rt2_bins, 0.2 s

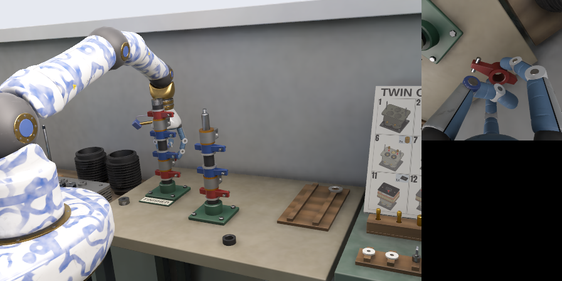R 620 292 853, 0 0 -100, 82 57 0, 35, tips 0 28 102, 22 11 149, -21 11 149. Base. Camera -173 -727 1268, 66 69 -28, 70 -71 -9

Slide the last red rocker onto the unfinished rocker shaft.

0 128 112 162 123 138 142 219 128 128 128 128 128 128 128 128 128 128 128 128
